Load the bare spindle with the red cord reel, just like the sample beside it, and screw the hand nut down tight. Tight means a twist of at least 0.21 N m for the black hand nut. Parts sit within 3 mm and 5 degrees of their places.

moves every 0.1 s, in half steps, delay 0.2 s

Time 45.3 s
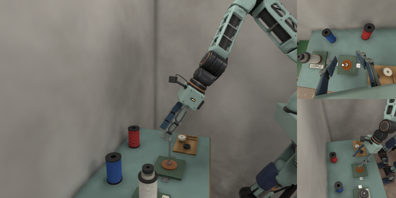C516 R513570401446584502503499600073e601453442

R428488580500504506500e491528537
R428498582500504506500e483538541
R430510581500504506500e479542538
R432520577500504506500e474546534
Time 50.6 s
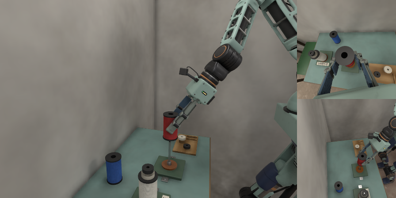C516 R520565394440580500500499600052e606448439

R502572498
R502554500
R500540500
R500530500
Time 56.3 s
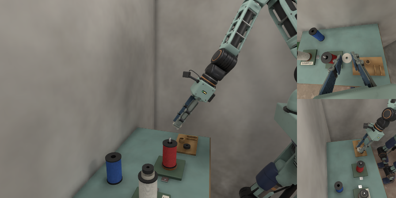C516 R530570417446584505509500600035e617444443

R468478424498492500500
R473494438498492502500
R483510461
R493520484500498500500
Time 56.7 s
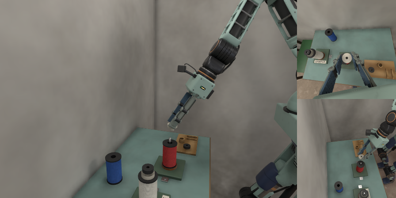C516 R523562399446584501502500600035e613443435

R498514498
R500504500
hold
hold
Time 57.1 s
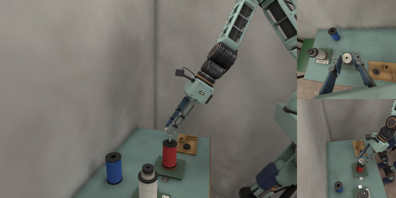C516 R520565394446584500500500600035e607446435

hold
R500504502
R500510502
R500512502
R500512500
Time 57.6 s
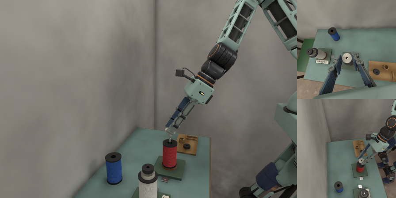C516 R520565394446584500500500600035e607446436

R500510500
R500510500
R500510500
R500512500
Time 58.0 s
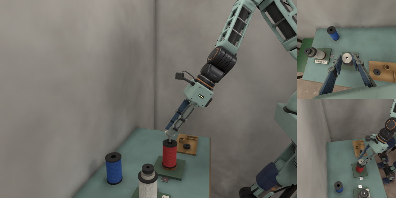C516 R520568394446584500500500600035e605448436

R500512500
R502512500
R500510500
R500510500
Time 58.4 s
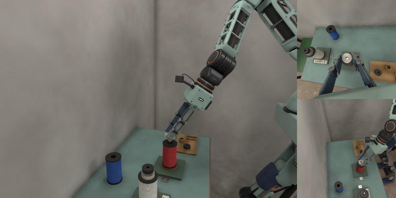C516 R520570394446584500500500600035e603449437

R500510500
R500510500
R500512500
R500510500
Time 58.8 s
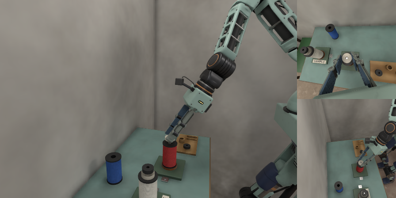C516 R520573394446584500500500600035e601451438

R502510500
R502510500500500500516
R500508500
hold
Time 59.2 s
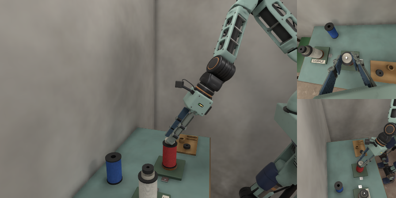C516 R520575394446584500500500600035e599452439

hold
hold
hold
R504484502500500498500
R512470505502498494500
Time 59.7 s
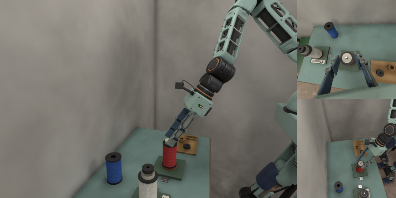C516 R520576394446584500500500600051e599453439

R526466522501498486500e547466490
R535472542500498478503e551476514
R543492561500498472503e537500545
R545516569500496468503
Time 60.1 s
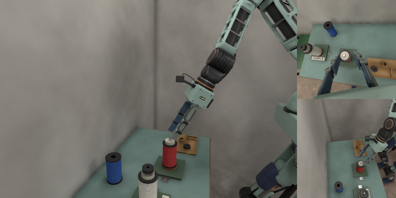C516 R523571397450587500499499600051e605448437

R543534571500496468495
R541542569502496468493
R539552567501496466500
R535558566502496468500
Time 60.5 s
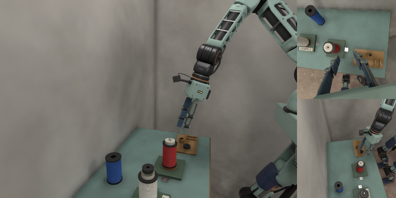C516 R534574413473596499496500600049e611451450

R526558552502496472500
R519554535502498478500
R509542517501498488500
R505530508502498496500
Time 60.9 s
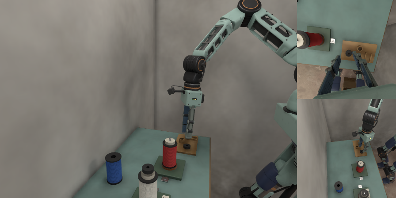C516 R541586426496600499493501600047e606463461

R502514502
hold
R500500500
hold
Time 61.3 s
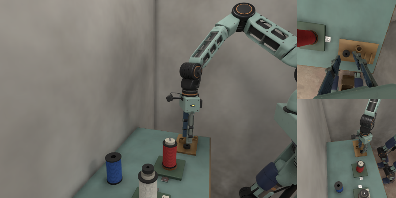C516 R542592427500600500492500600047e602468463

R500502500500502500497
R500516500
R500532498500500500496
R500538498500500500500
R500534500
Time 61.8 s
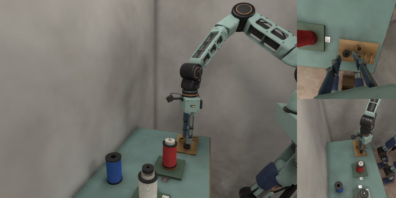C516 R542592427500600500493500600044e601469463

R500522500
R500510500
R500504500
hold
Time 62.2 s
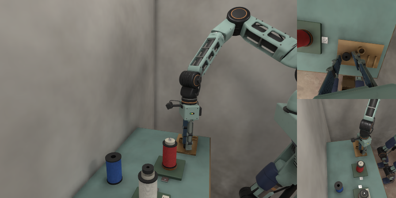C516 R542600427500600500493500600042e597473463

hold
R500498500500500500477
hold
R500500500
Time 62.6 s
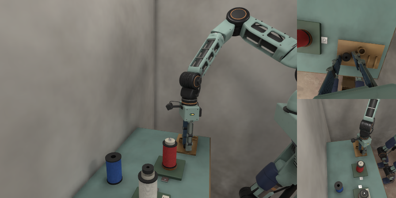C516 R542601427500600500493500600042e597473463

hold
hold
hold
hold
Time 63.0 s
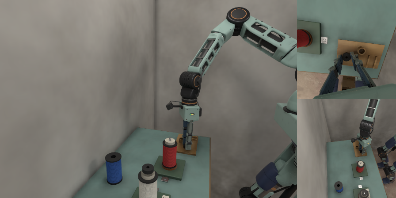C516 R542601427500600500493500600030e597473463

hold
R500486498500496500500
R498470496500490500500e512492505
R491456487500480500500
R484450477500472498500
R478450470500468498500
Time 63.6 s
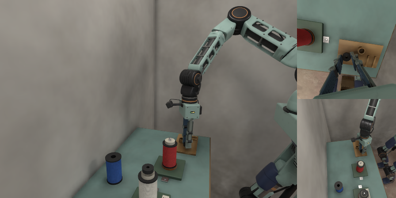C516 R542597426500600500489500599030e599471464

R477454466500466500500
R475456466500464500500
R475458464500464500500
R473460464498466500500
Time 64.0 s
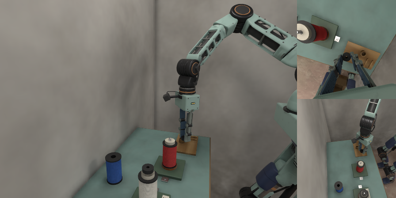C516 R537587420500600500466500594030e599469462

R475462464498466500500
R475464462500464500500
R473466460500464500500
R473466460500466500500
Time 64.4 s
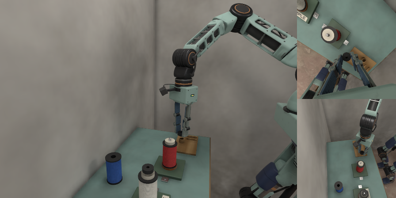C516 R532578414500600500445500584030e596469459

R471466458500466500500
R471468456500466500500
R469472454500468500500
R473486460500472500500
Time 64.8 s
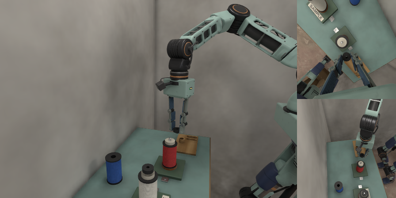C516 R526570404500600500423500563030e591471455

R478498468500478500500
R487510481500486502500
R493520492498494502500
R500516498498498500500
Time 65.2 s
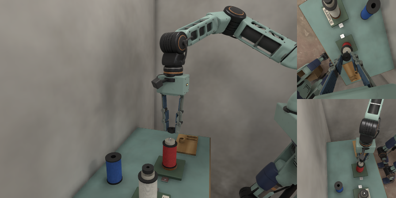C516 R521566396501600500412501547030e584474450

hold
hold
hold
R498500502
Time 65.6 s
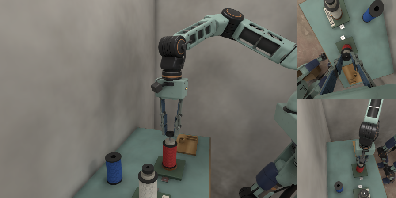C516 R519569394500600500409500542030e583476450

R498502504
R498506506
R500508504
R500508502
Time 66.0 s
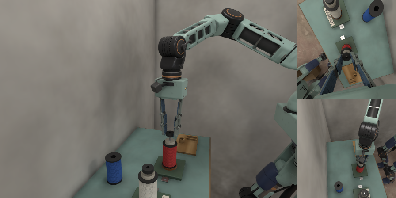C516 R519569394500600500410500543030e583476450

R500508500
R500508500
R500510500
R500508500
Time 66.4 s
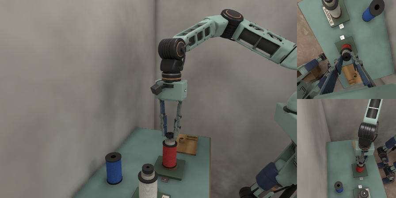C516 R519571395500600500410500543030e583476450

R500504502
R500504502
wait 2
R500504502502544500500e502494494
R500504502502588500500
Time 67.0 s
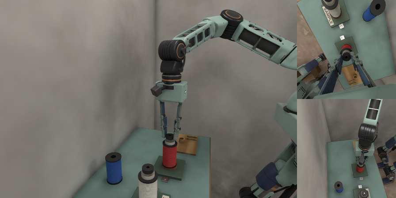C516 R519572395500600500409500543030e582477450

R500504502502604500500
R500504502502604500500
R500504502502606500500
R500504502502604500500
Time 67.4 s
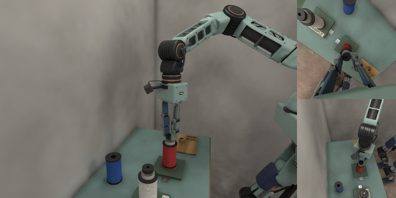C516 R519572395500600500442501582030e583473447

R500504502502606500500
R500504502502606500500
R500504502502606500500e504478472
R498504502502604500500
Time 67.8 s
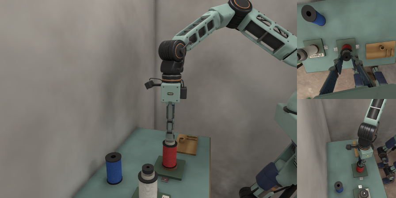C516 R519572395500600499528501596030e585467442

R498504502502606500500
R498504502502606498500
R498504502502606498500
R498502502502604500500
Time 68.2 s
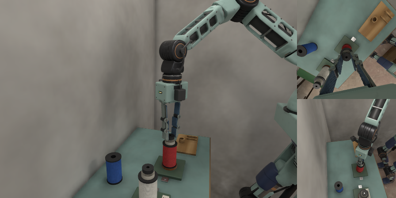C516 R519572395499600499588501548030e586462435

R498502502502604500500
R498502502502598500514
R498502502502562500512
R498502502500522500500
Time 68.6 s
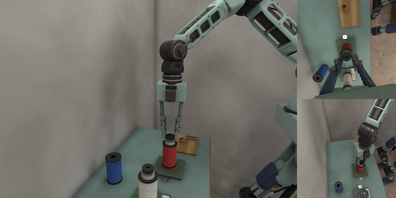C516 R519572394499600499596500472030e588457428

R498500500500504500500
R500498500500492500500
R500500498500454500500
R500500500500414500500
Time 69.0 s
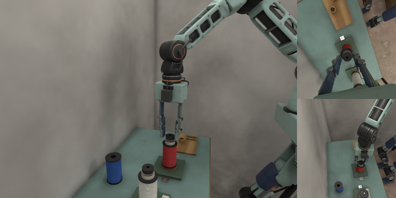C516 R519573395500600500589500455042e588456425

R500500500500398500500
R500500500500394500500
R500500500500394500500
R500500500500394500500e491526537
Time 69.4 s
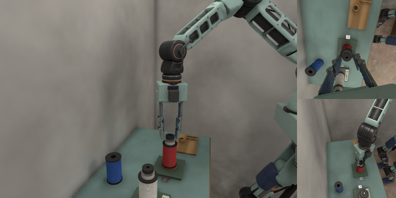C516 R519572395500600499599500517042e587459430

R500502500500394498500
R500502500500394500500
R500500498500394500500
R502500500500394500500
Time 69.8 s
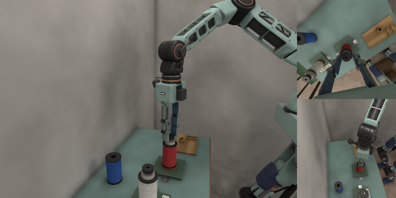C516 R519572395500600500556500583042e585464438

R500500500500394500500
R500500500500394498500
R500500500500394498500
R500502500498394500500
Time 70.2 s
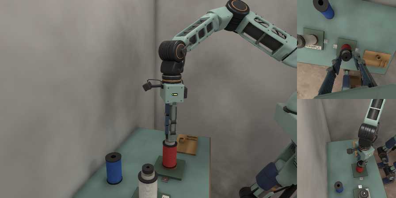C516 R519572395500600500478500598042e584469444

R502500498498394500500
R500500500500394500500e492536525
R500500500500394498500
R500500500500394498500
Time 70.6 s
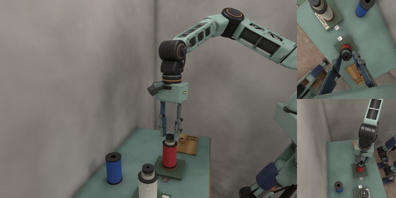C516 R519572395500600500420500560042e583475449

R500500498498394500500
R500502498500394500500
R500502500500394500500
R500500500500392498500
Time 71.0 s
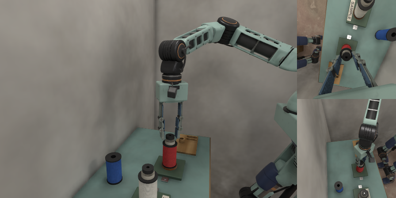C516 R519572395500600500402500483042e581483454

R500498502500396500500e495530514
R500500500498396500500
R500500500500396498500
R500500498500392500500
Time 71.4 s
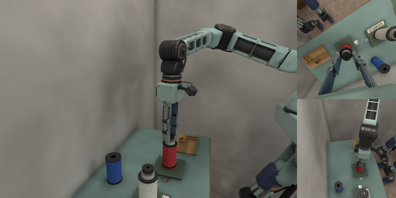C516 R519572395499600500453500412042e580489457

R500500498500394500500
R500500500500402500500e494526506
R500500500500438500500
R500500500
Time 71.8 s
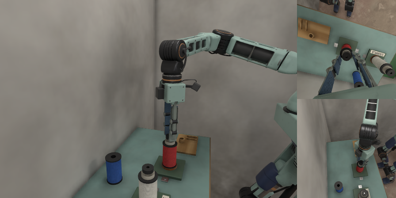C516 R519572395499600500531500405042e580493458

hold
R500502500500500498477
hold
R500500500
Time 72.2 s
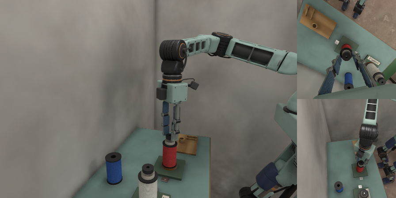C516 R519572395499600500547500412042e579496459

hold
hold
hold
R500500500500508500500
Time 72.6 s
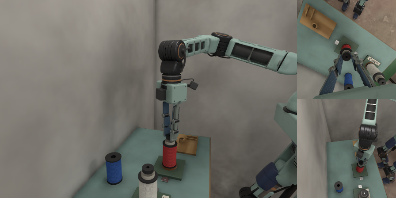C516 R519572395500600500548500412030e579496459

R500500500500546502500
R500500500502586502500
R500500500502604500500
R500500500502606500500e503478492
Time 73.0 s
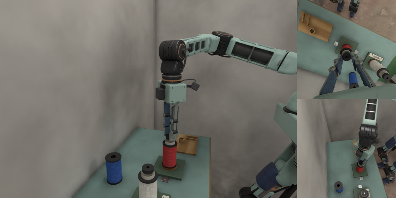C516 R519572395499600500526500403030e579495459

R500500500502606500500
R500500500502606500500
R500500500502604500500
R500500500502608500500e503476488
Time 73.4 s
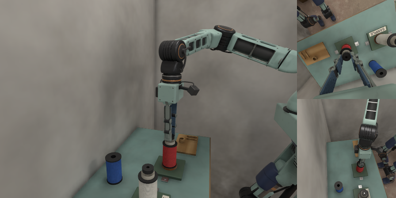C516 R519572395500600500448500415030e580490457

R500500500500608500500
R500500500500604500500
R500500500502606500500
R500498500502606500500
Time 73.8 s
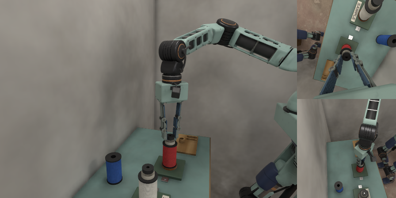C516 R519572395500600500402500479030e581484454

R500498500500606500500
R500498500500608500500e507476483
R498498500502606500500
R498498500502604500500
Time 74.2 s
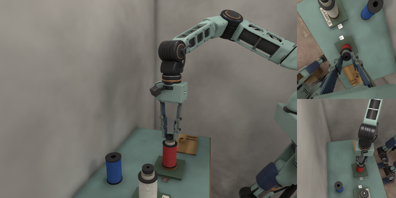C516 R519572395500600500412500548030e582477450

R498498502502606502500
R498498502502606502500
R498498502502606502500
R498498502502606500500
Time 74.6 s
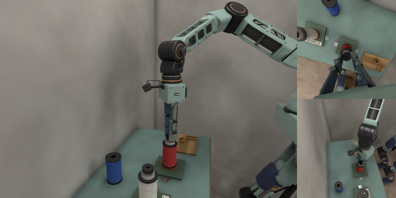C516 R519572395501600499484501599030e584471445

R498498502502608500500
R498498502502608500500e506476471
R498498502504606500500
R498498502504606500500
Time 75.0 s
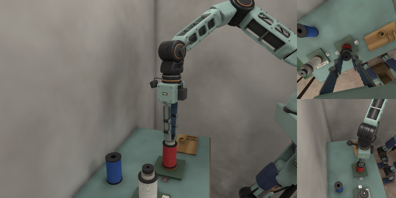C516 R519572395501600499552501585030e585465439

R498498504502606500500
R498498504502606500500
R498498504502606500500
R498498504502598500500
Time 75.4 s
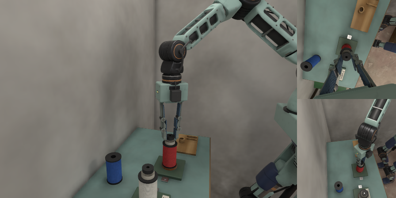C516 R519573394500600499599500511030e587460432

R498498504502562500500
hold
hold
hold
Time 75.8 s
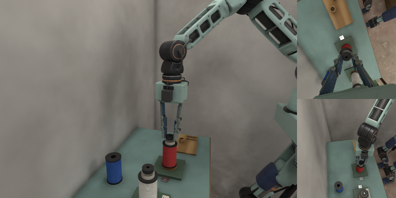C516 R519573394500600499589500455030e588457426

R500500500500500500500
hold
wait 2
R500500500500498500514
R500500500500500500511
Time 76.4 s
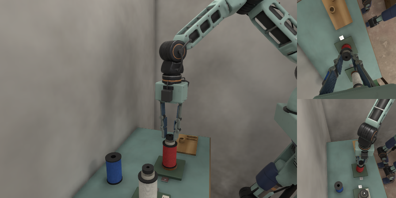C516 R519573394500600499589500454030e588457425

hold
hold
R500500502500482500500
R500498502500442500500
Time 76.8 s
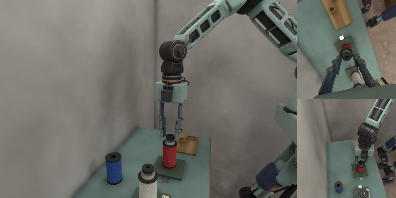C516 R519573394500600499589500454041e588457425

R498498502500408500500
R498500502500398500500
R500500500500396500500
R502500500500394500500
